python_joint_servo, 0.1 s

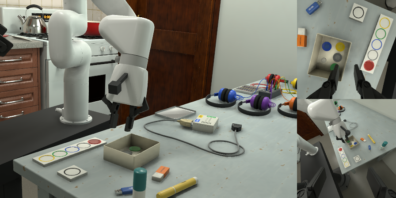R joints 9 -58 -11 153 41 66 -62, 337 -200 1110, 30 73 -61, 83 -52 -21, 89. L joints -9 -2 36 136 27 39 -71, 442 86 887, 2 -31 -95, -98 -19 4, 35. Camera 930 -639 1187, -47 84 -26, 86 50 6
right.servo_j([0.164, -1.014, -0.193, 2.674, 0.720, 1.148, -1.083])
right.gripper.move(0.089)
left.servo_j([-0.154, -0.041, 0.632, 2.378, 0.467, 0.685, -1.240])
left.gripper.move(0.035)

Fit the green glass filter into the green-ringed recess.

right.servo_j([0.164, -1.013, -0.193, 2.673, 0.720, 1.148, -1.083])
left.servo_j([-0.173, 0.033, 0.601, 2.319, 0.529, 0.704, -1.472])
